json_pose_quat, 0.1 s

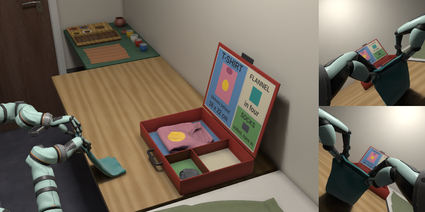R 556 -51 954, 55 39 -74, 78 7 62, 0, tips 12 29 105, 18 41 105, 4 42 106. L 552 41 963, 55 -38 -74, -78 6 -62, 0, tips 13 -28 105, 18 -41 105, 3 -39 106. Base. Camera 352 -1330 1882, 31 80 -51, 93 -38 -2
{"right": {"position": [0.556, -0.051, 0.954], "rotation": [0.100, 0.586, 0.725, 0.347], "gripper": 0.000, "thumb": [0.012, 0.029, 0.105], "index": [0.018, 0.041, 0.105], "middle": [0.004, 0.042, 0.106]}, "left": {"position": [0.552, 0.041, 0.963], "rotation": [0.102, -0.591, 0.722, -0.344], "gripper": 0.000, "thumb": [0.013, -0.028, 0.105], "index": [0.018, -0.041, 0.105], "middle": [0.003, -0.039, 0.106]}, "base": [0.000, 0.000, 0.000]}

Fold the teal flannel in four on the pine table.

{"right": {"position": [0.545, -0.052, 0.968], "rotation": [0.081, 0.595, 0.728, 0.330], "thumb": [0.019, 0.070, 0.081], "index": [0.013, 0.015, 0.088], "middle": [0.005, 0.027, 0.097]}, "left": {"position": [0.544, 0.042, 0.977], "rotation": [0.088, -0.598, 0.726, -0.329], "thumb": [0.019, -0.069, 0.081], "index": [0.014, -0.014, 0.088], "middle": [0.005, -0.025, 0.097]}}
